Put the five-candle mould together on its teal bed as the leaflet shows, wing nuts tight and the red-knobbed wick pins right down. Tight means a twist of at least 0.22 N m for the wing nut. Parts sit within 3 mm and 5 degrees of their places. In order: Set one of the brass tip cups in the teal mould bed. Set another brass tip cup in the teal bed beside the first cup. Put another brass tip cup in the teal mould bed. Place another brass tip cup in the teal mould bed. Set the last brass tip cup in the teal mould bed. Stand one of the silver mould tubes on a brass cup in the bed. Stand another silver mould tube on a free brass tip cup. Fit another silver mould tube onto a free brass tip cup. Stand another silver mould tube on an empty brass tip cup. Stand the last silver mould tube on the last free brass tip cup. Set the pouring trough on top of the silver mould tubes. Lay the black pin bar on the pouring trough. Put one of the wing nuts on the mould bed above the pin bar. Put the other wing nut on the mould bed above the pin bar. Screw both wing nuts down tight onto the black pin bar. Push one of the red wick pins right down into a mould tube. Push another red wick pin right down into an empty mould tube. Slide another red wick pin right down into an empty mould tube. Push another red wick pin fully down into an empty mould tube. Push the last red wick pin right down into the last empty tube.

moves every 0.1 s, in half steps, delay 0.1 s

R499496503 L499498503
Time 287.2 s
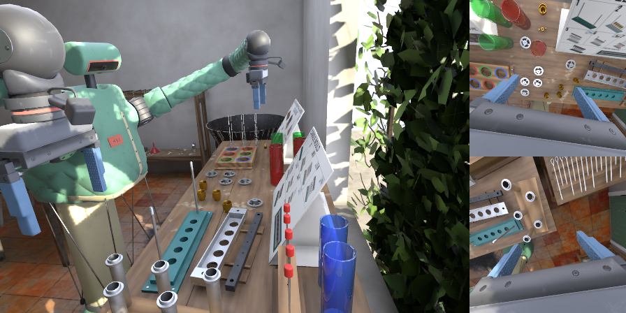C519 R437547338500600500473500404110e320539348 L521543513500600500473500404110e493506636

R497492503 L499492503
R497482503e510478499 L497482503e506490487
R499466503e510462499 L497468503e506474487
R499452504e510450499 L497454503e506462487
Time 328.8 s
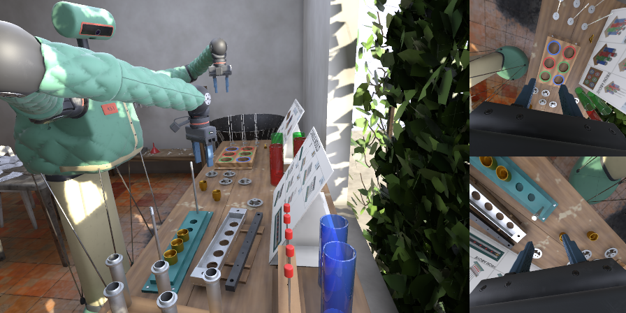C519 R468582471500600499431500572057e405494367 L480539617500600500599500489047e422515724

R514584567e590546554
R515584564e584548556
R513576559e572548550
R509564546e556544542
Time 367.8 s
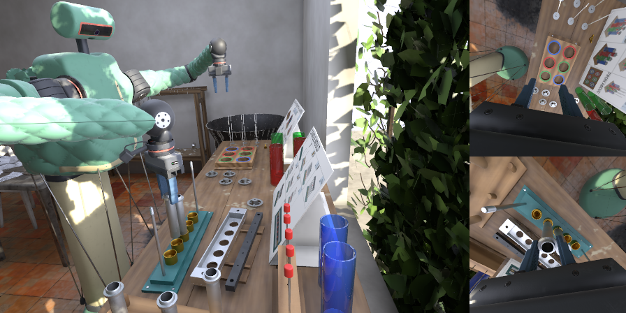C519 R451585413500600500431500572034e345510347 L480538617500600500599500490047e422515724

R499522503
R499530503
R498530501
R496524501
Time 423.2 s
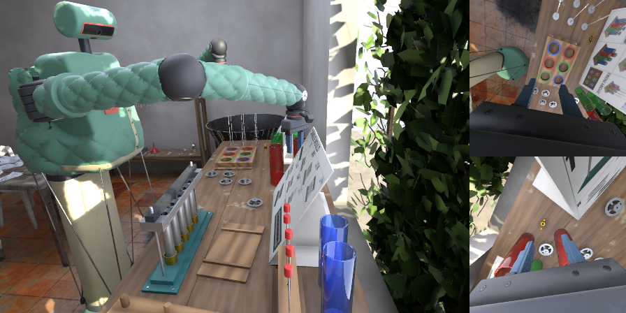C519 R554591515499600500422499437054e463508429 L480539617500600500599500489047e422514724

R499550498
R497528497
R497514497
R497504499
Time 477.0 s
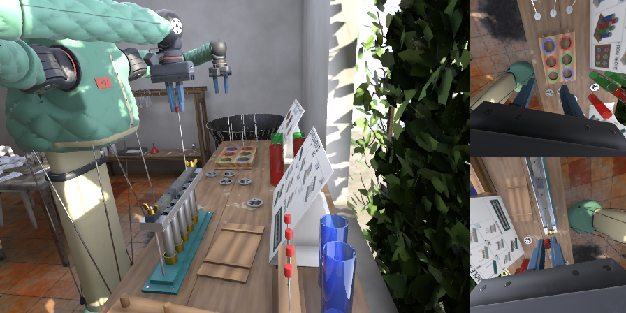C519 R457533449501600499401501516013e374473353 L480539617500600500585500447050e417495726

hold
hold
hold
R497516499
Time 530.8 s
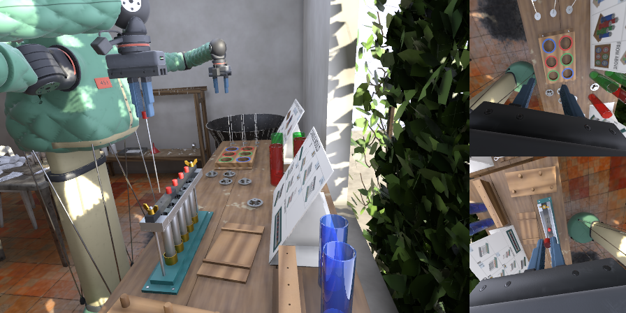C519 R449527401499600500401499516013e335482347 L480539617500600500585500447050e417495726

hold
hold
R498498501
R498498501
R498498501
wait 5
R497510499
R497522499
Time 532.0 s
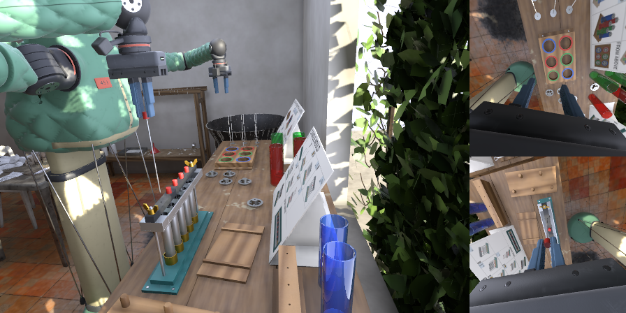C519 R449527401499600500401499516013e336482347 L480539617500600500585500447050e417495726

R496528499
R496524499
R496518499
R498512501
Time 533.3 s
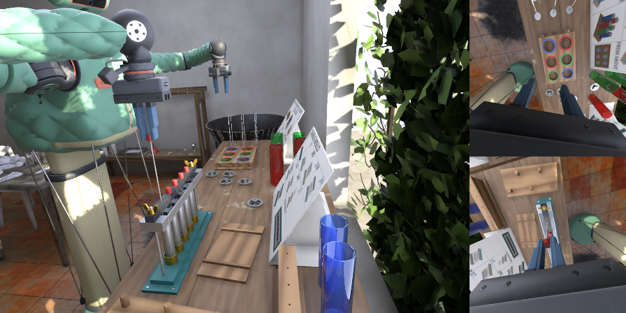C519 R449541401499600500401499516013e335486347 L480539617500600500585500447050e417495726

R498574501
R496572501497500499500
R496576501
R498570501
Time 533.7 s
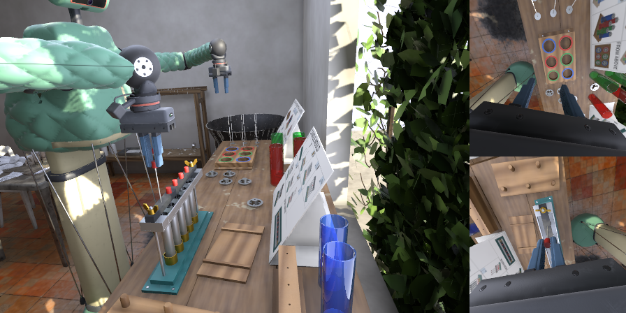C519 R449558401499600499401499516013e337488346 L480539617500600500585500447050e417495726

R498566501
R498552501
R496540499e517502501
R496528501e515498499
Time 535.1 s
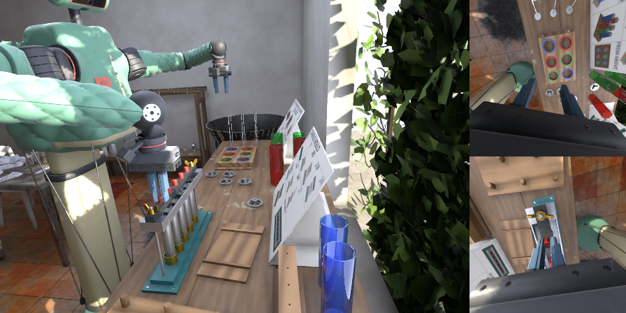C519 R449579401499600499401499516013e341492346 L480539617500600500585500447050e417495726

hold
hold
hold
hold
R496482501
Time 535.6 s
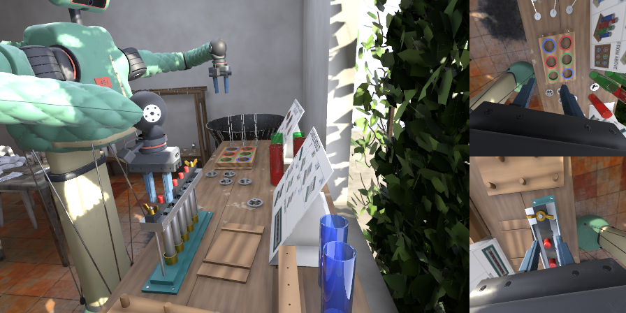C519 R449579401499600499401499516033e341492346 L480539617500600500585500447050e417495726

R496462499
R490434495
R481414487
R459412474
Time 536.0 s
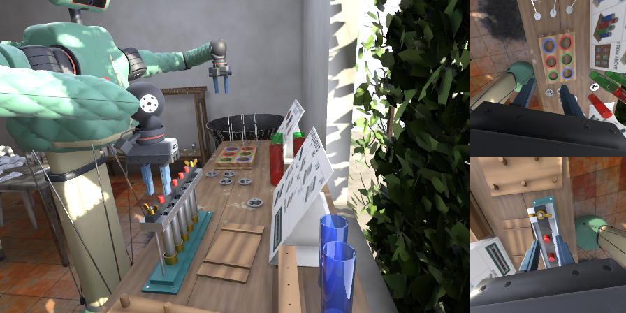C519 R448571401499600499401500516033e338491346 L480539617500600500585500447050e417495726

R440424461
R426440451
R420452445
R423460448
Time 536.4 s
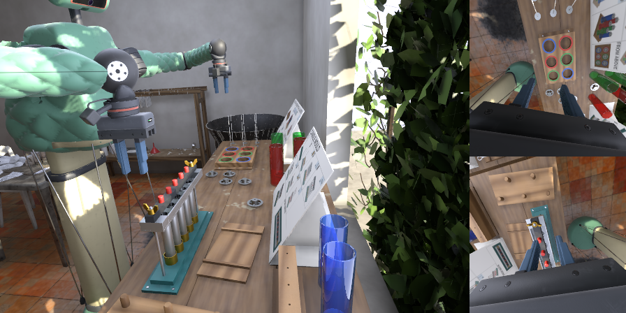C519 R437555393500600499401500516033e320493348 L480539617500600500585500447050e417495726

R429464452
R446472463
R462478475
R477486487501500502500e485512507
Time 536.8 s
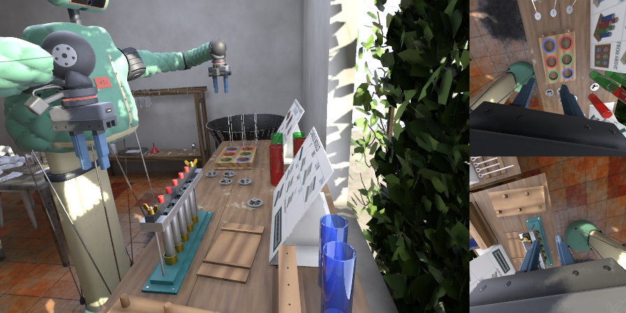C519 R423548383500600499401500516033e301499351 L480539617500600500585500447050e417495726

R487492492
hold
hold
R496496501
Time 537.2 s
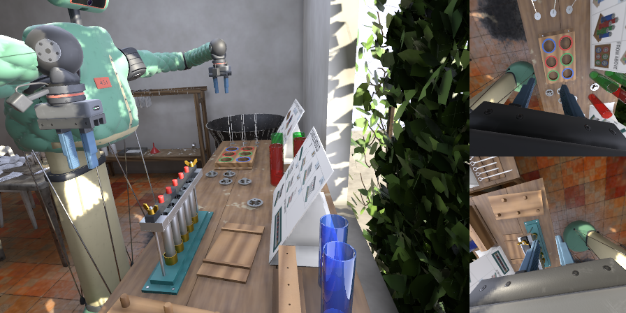C519 R420547381499600499401499516033e298501353 L480539617500600500585500447050e417495726

hold
hold
hold
R499498503
hold
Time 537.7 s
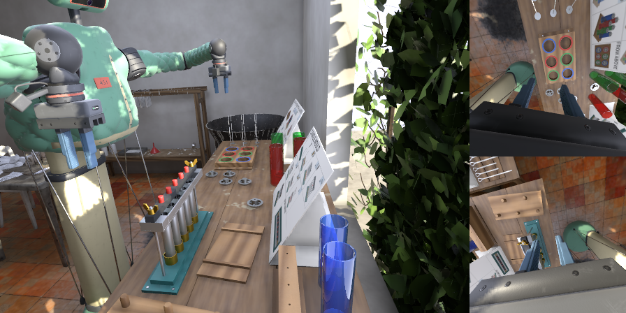C519 R420546381499600499401499516033e298501353 L480539617500600500585500447050e417495726

hold
hold
hold
hold
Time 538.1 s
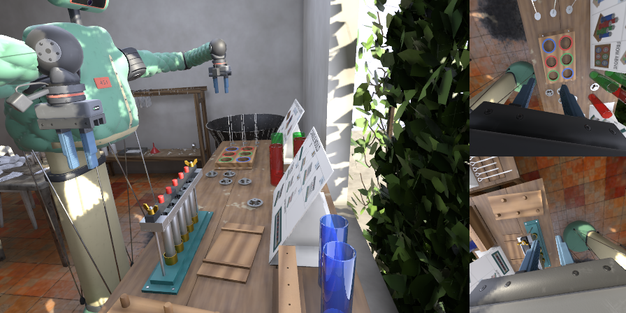C519 R420547381499600499401499516033e298501353 L480539617500600500585500447050e417495726

hold
hold
hold
hold
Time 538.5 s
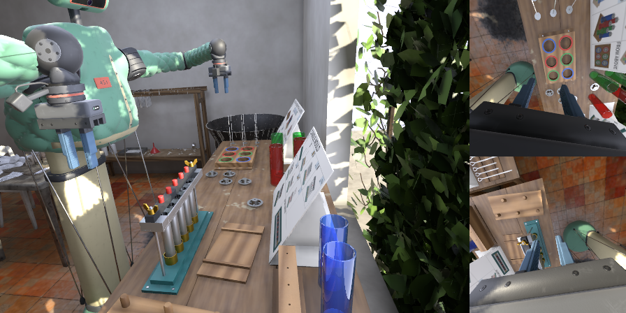C519 R420547381499600499401499516033e298501353 L480539617500600500585500447050e417495726

done
